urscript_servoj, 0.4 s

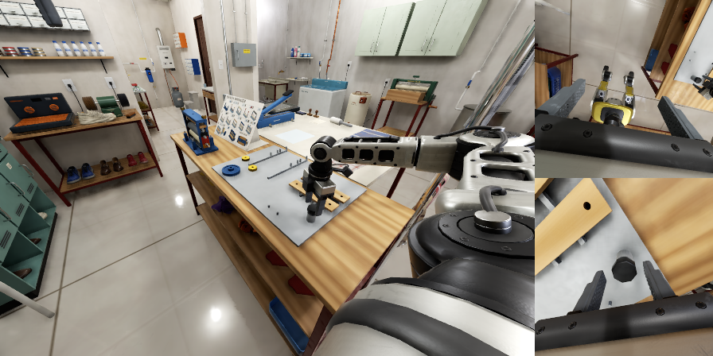R joints 63 89 -76 104 86 -78 129, 349 -463 79, 0 0 -100, -92 39 0, 57. L joints 151 -5 -127 43 -22 113 -139, 403 16 531, 0 0 -100, 0 -100 0, 110. Torso joints 465. Base. Head -40 34. Camera 108 -57 496, 63 -53 -56, -64 -77 0
servoj([1.0993, 1.5534, -1.3299, 1.8236, 1.5024, -1.3528, 2.2469]) # right
rq_move(123) # right
servoj([2.6305, -0.0868, -2.2144, 0.7529, -0.3853, 1.9718, -2.4185]) # left
rq_move(0) # left
set_torso([0.465])
set_base([0.000, 0.000, 0.0000])
set_head([-0.6978, 0.5998])

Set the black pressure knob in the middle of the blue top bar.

servoj([1.0824, 1.5456, -1.3412, 1.8156, 1.4926, -1.3253, 2.2487]) # right
